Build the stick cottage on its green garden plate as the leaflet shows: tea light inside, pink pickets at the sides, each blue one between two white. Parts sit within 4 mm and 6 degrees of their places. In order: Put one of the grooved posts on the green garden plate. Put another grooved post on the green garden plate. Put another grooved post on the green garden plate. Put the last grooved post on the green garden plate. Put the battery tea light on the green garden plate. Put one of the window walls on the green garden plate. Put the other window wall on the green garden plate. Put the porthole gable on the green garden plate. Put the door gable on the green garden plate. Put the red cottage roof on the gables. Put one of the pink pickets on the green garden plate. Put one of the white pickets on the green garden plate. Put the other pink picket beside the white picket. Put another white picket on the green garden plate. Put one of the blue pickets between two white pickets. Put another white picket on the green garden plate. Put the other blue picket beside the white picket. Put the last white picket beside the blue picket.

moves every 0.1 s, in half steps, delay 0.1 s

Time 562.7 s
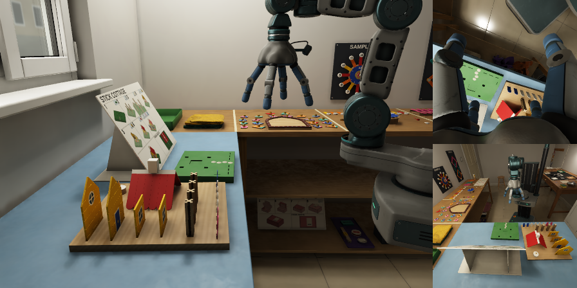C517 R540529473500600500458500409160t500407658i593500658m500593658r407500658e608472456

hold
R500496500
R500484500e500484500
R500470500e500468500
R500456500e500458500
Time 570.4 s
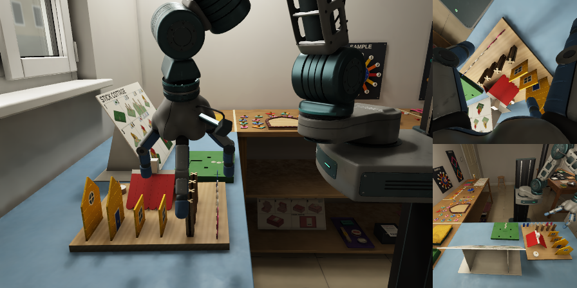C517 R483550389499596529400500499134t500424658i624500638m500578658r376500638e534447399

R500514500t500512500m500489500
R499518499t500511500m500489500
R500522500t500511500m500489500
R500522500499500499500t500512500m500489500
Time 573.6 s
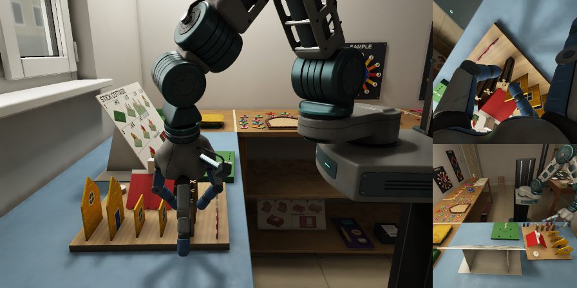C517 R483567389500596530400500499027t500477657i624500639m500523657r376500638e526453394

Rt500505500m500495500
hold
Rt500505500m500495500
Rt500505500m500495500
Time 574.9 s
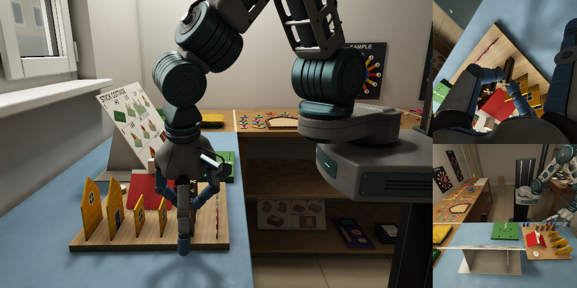C517 R483567389500596530400500499009t500486656i617500644m500514656r383500644e526453394

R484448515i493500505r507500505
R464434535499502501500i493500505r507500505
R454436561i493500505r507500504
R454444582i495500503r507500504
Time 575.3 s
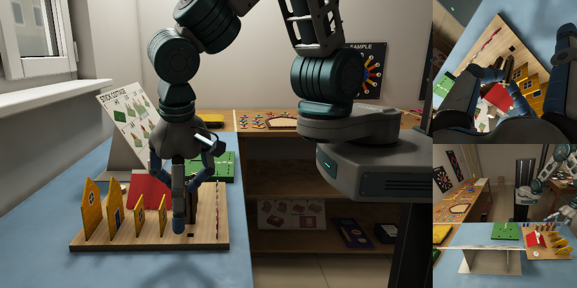C517 R479557392499596529400499499009t500486656i610500650m500514656r391500650e529449399

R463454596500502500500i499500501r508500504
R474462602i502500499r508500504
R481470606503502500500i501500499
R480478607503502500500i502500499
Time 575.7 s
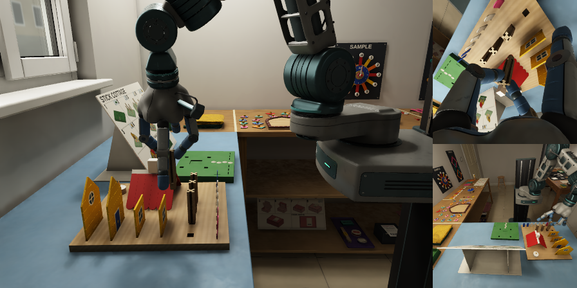C517 R471546412499596528400499501009t500486656i606500652m500514656r399500654e529446411

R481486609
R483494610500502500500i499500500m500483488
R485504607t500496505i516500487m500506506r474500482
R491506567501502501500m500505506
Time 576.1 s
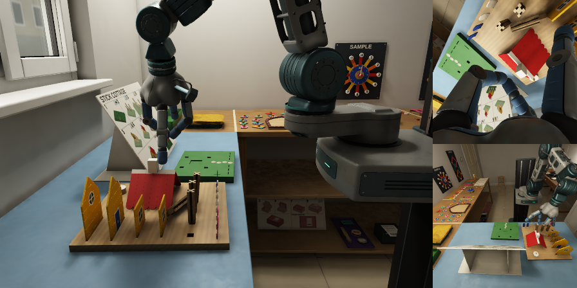C517 R468543435500596529400499502000t500493653i608500651m500506652r402500656e529445423

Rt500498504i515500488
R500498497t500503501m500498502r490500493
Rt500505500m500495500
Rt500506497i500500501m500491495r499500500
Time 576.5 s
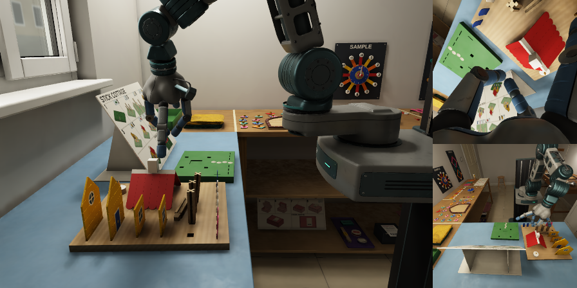C517 R467544444500596529400499503001t500490658i623500639m500510658r377500639e528445427

R503502497t500506496i498500502m500489494r502500502
R508506488497500500500t500499498i499500501m500498496
R515514474492498501500t500489500m500510499r501500500
R526526453484498500500t500485501i502500498m500516501r499500499
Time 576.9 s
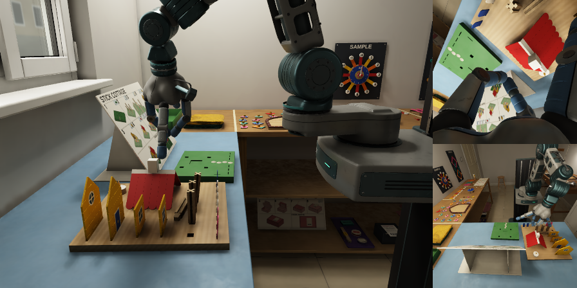C517 R467544443499596529400499503000t500492657i622500640m500507657r377500639e528445426

R537536434480498498500t500487501
R541544424477498499500
R545546422477498499500t500497500
R544544424477496499500
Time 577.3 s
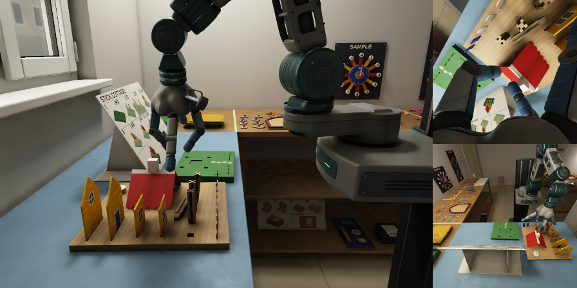C517 R474552430499599516400499501025t500478657i624500638m500522658r376500638e531444425

R537538434479496500500
R526526453483498498500
R517516472489500498500
R508508488
